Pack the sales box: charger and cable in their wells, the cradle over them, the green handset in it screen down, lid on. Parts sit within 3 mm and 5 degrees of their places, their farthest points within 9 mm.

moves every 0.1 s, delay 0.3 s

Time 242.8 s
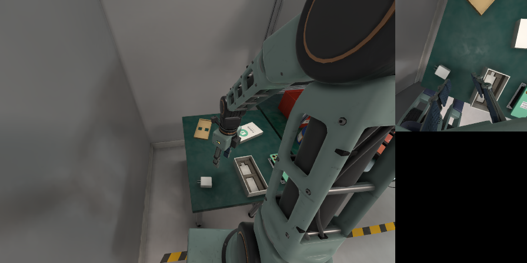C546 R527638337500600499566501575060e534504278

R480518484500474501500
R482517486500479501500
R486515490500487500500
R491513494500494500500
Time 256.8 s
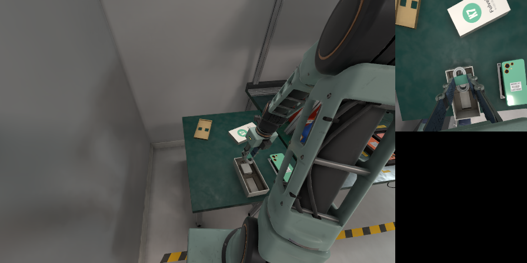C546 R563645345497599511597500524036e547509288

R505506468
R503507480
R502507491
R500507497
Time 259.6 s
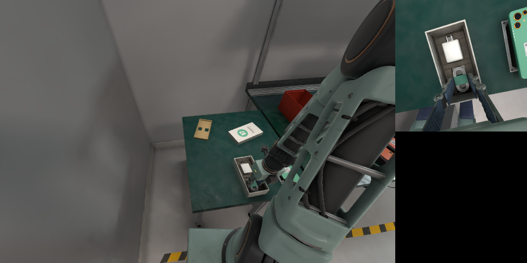C546 R566663321498599510599501517042e557510288

R500487500
R501474500
R501461500
R494462510
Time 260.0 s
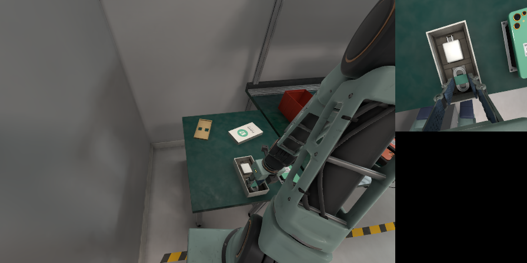C546 R566660321498599510599501517042e554509286

R483478527499501500500
R476493543498503500500
R472501549498505500500
R471504549499506500500
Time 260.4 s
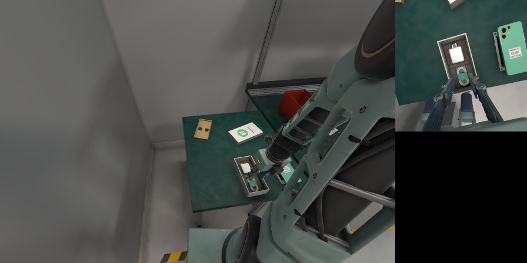C546 R563646327498599510599501516042e545504276

R470505549499506501500
R470506548499507501500
R471506549499507501500
R471505549499507501500
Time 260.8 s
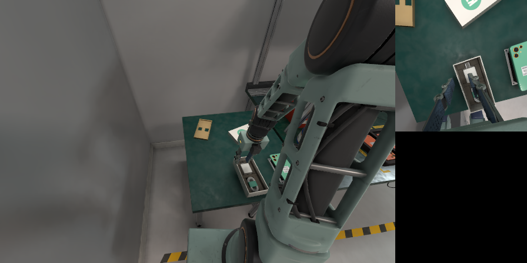C546 R551647348499600507600501508042e541509291

R472505548499507501500
R471505549499507500500
R471506549499506500500
R471506549499506500500
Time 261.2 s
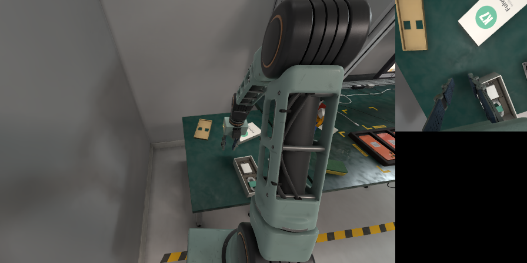C546 R539649370499600504600501497042e535517306

R472506549499507501500
R472505549499507501500
R472506549499507500500
R473506548500506500500
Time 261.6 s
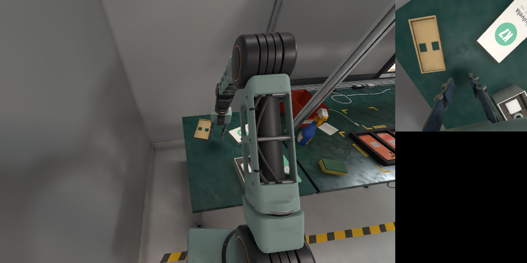C546 R527652391500600501599501487042e528530320

R475507544500505500500
R481508535
R488509524
R494508514
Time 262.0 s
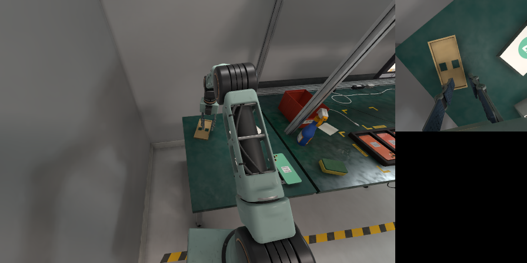C546 R516654409500600499598500479042e523545329

R497507506
R499506502
R500503501
R501502500
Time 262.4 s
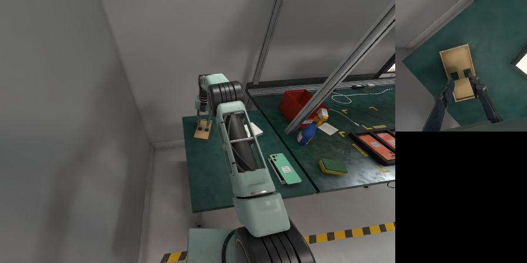C546 R511658418500600499598500478042e520560336

R501501500
R500500500500501500500
hold
R500500500
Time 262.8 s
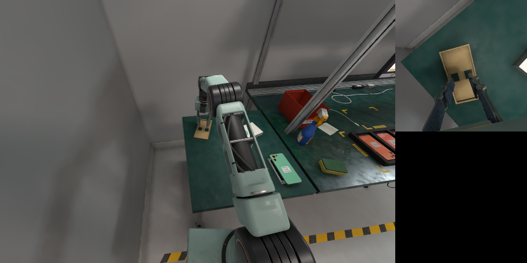C546 R511659418500600499598500478042e520560337

R501501500500500500540
R502503500500500500540
R502505500501500500540
R501506500501500500540
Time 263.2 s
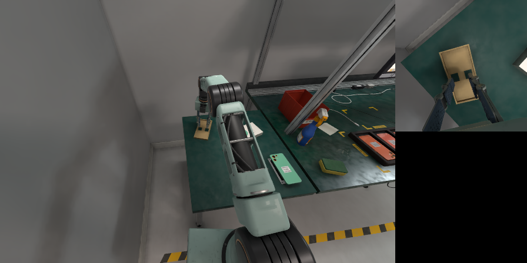C546 R511659418500600499597500477042e520560337

R500506501500500499533
R500506501
R500506500500500500500
R500505500
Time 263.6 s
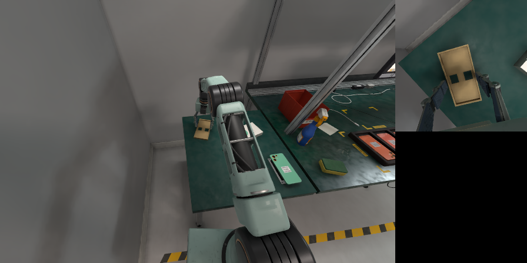C546 R512661418500600500597500477090e520561337

R500505500
R500505500
R500504499
hold
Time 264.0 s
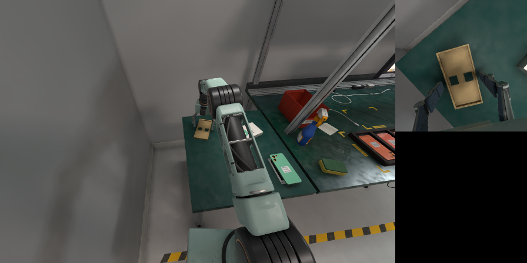C546 R512664418500600500597500477101e520563337

hold
R500500501
hold
hold
R500500500500500500481
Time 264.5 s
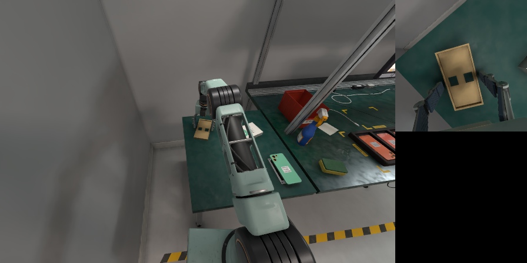C546 R512665418500600500597500477102e520563337

hold
hold
hold
hold
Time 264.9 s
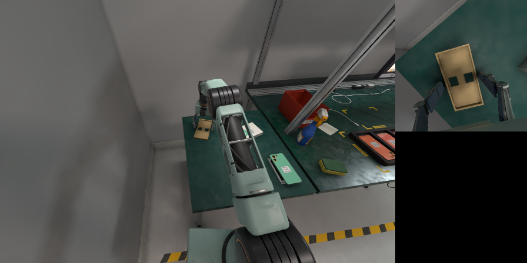C546 R512665418500600500597500477095e520563338

hold
R500496499
R501489499
R503477497
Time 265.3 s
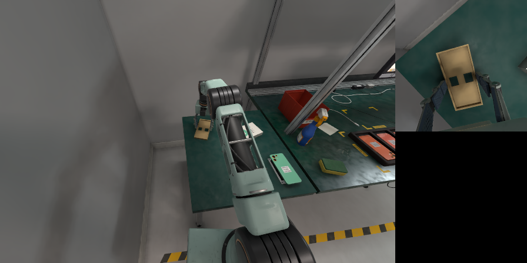C546 R512665418500600500597500477084e520563338

R506467491500498500500
R513466480500496500500
R520473467500495500500
R525483459500494500500
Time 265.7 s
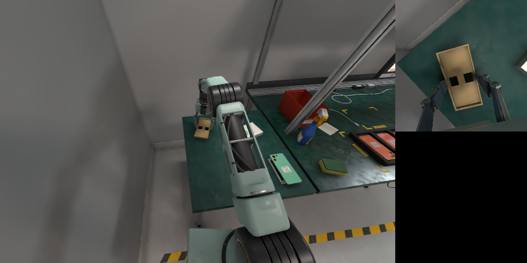C546 R513658417500600500597500477084e521556335

R527492456499494500500
R528498455499493500500
R528500455499493500500
R529499454499493499500
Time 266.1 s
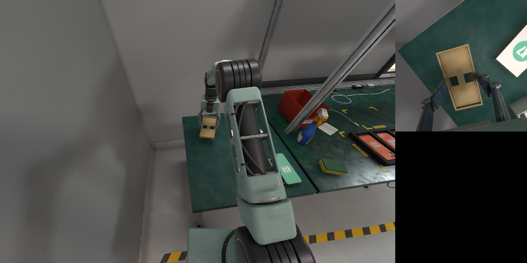C546 R520649405500600501599500484084e524539326

R529499454499493499500
R529499454499494500500
R529499455499494500500
R529499455499493500500
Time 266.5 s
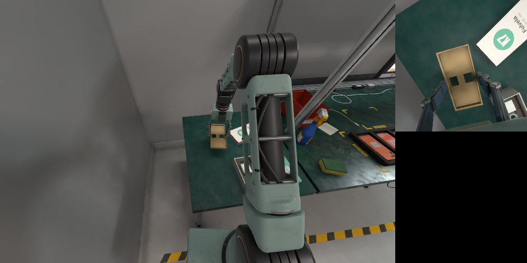C546 R532648385500600501600500494084e531525315

R529499455499493500500
R529499454499493500500
R529499455499494499500
R528500456499495499500
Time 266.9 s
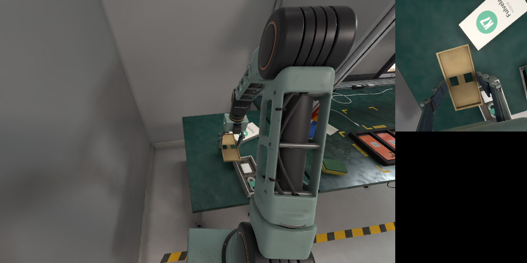C546 R545648365500600501600500504084e538516304

R527501459499495500500
R522503466499497500500
R516505476
R509506486
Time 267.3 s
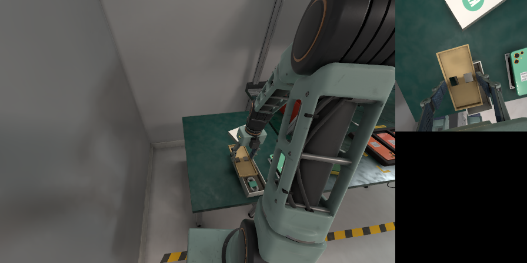C546 R558648343500600501599500515084e544509290

R505507493
R501507498
R500505500
R500503500
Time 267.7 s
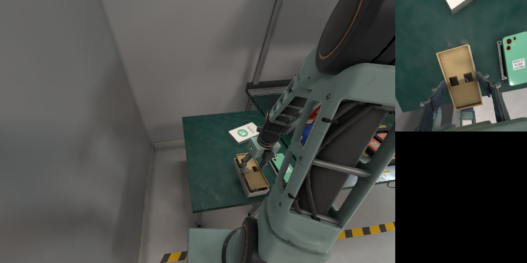C546 R564650334499600500599501516084e546508287

R500501500500499500500
hold
hold
R500503501
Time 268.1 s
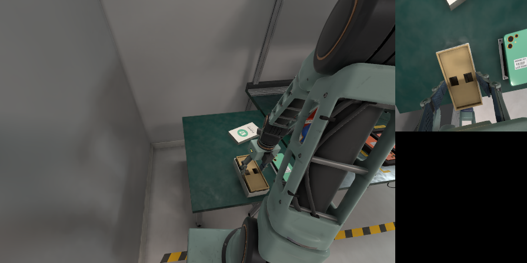C546 R565652333500600500599500516084e547509289

R500506501
R499507501
R499507500
R500506500
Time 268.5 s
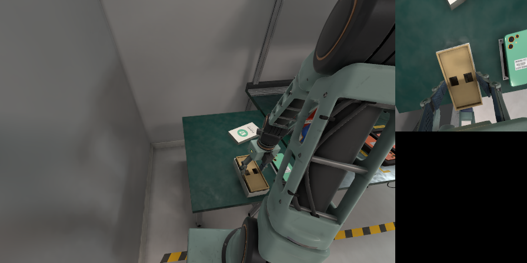C546 R565653333500600500599500517084e547510291

R500505500
R500503500
hold
hold
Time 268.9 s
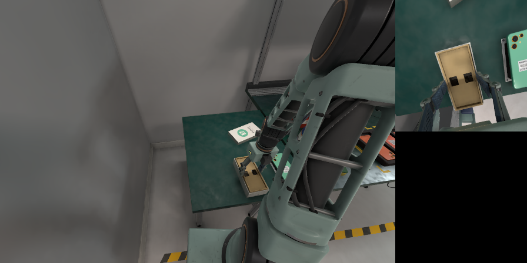C546 R564656333500600500599500517084e548511292

R500500500500500500509
hold
hold
hold
R502497500
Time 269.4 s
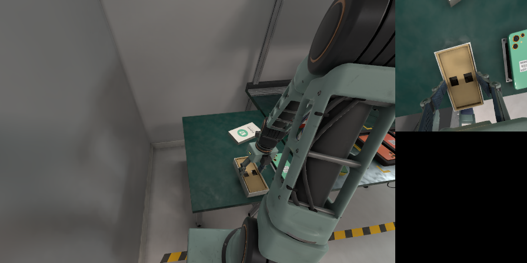C546 R564656333500600500599500517084e548511293

R507491501
R518488504
R532489507
R544492509e514505504
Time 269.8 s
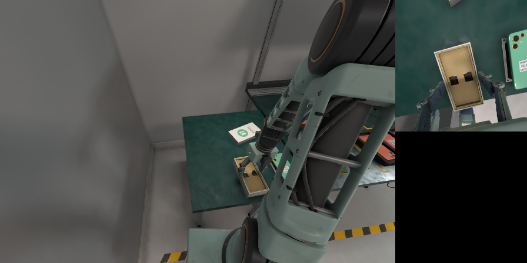C546 R565655333500600500599500517093e548510292

R552495510500501500500
R554497511
R554498510
R550499510
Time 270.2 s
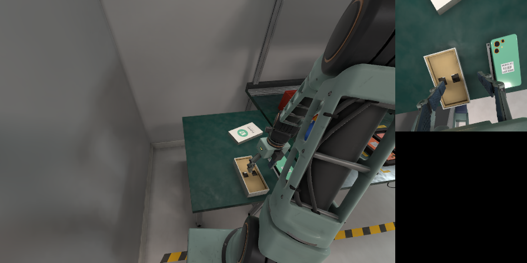C546 R580651336499600500599501517093e554512292

R544500509
R534503507
R521506504
R511507502
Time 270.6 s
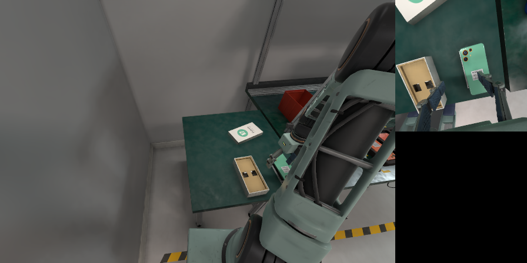C546 R603650341499600499599501516093e565518296

R504506501
R501505501
R500503500
R500502500
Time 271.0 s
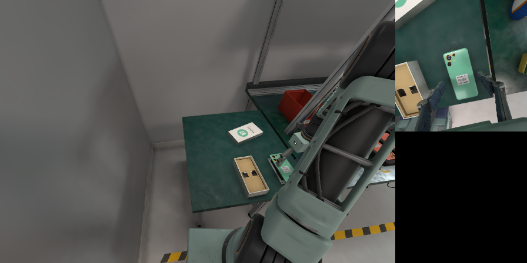C546 R611652342499600499599501516093e569521298

hold
hold
hold
R499505500
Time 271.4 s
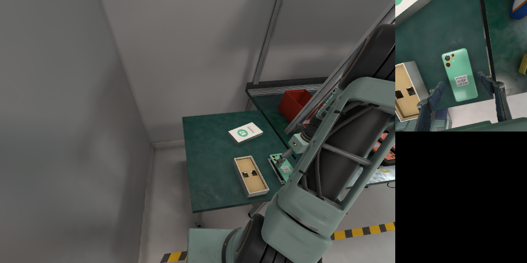C546 R611654342500600500599500516093e570521299

R499510500
R499512500
R499512500
R500509500
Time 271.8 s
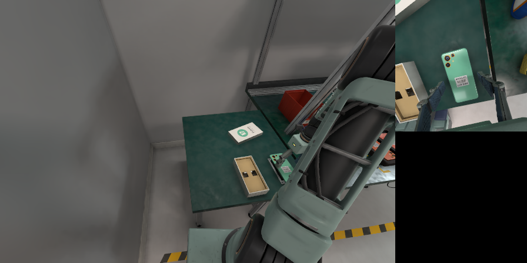C546 R611656342500600500599500516093e570522299

R500506500
R500503500
hold
hold
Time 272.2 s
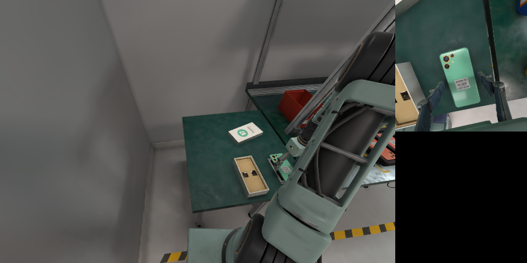C546 R611660342500600499599500516093e571524301

R500500500500500500480
hold
hold
hold
hold
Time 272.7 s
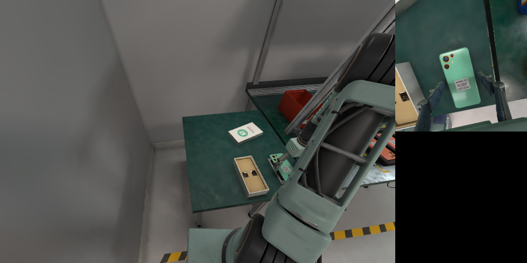C546 R611660342500600500599500516092e572524301

hold
R500499500500500500494
R499492499
R497483499
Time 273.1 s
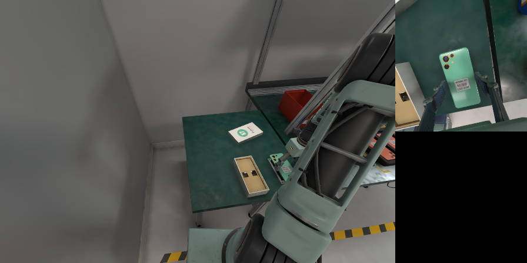C546 R611660342500600500599500516077e572524301

R485476497
R471475494
R458481492
R451490490
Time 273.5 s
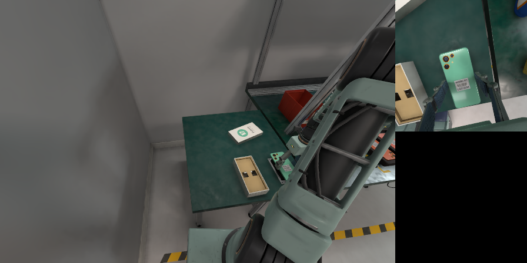C546 R610655342500600500599500516077e570522300

R446495489
R446497489
R449500490
R453502491
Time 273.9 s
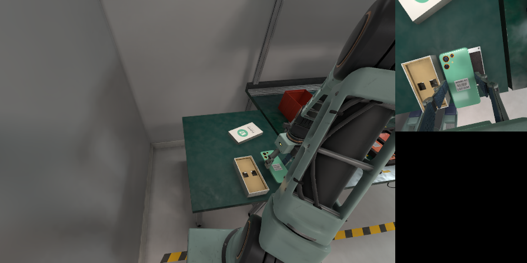C546 R591649338500600500599500516077e559513293

R463503493
R475505495
R488506498
R496507499
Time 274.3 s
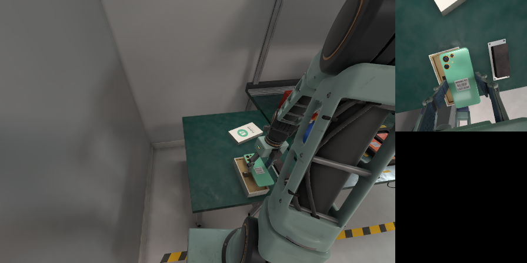C546 R569649334500600500599500516077e548509288

R499505500500499500500
R500503500
R500502500
hold
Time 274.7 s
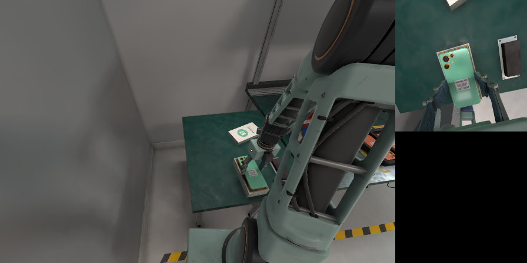C546 R564652333500600500599500516077e546509289

hold
hold
R500503500
R500507500
R500508500
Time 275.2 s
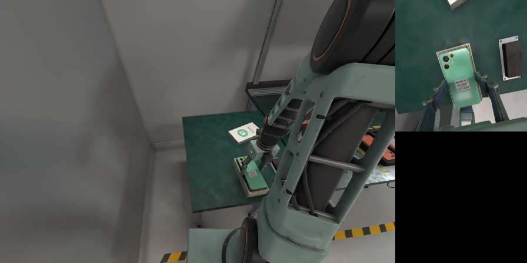C546 R564653333500600500599500517077e546509290

R500506500
R500503499
hold
hold
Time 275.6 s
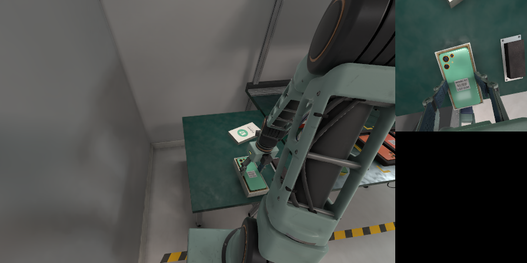C546 R564655333500600500599500517077e547510292

hold
R500500500500500500540
R500500500500500500540
R500500500500500500540
hold
